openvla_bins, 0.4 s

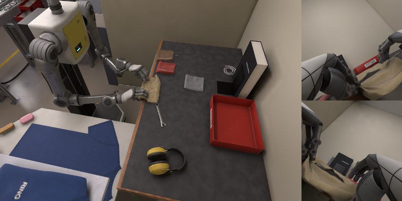R -47 -29 1173, 87 21 44, 48 -55 -69, 53, tips 13 16 134, 25 84 135, 6 85 135, -11 85 132. L -36 -147 1249, 64 74 21, -57 27 78, 0, tips 17 -43 135, 29 -52 135, 8 -54 136, -11 -48 129. Base. Camera 1820, -1 -62 -78

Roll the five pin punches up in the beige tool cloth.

127 126 126 128 125 130 107 128 132 128 128 124 128 128 125 128 128 125 128 128 128 128 128 128 128 1 128 128 128 128 128 128 128 128 128 128 128 128 128 128 128
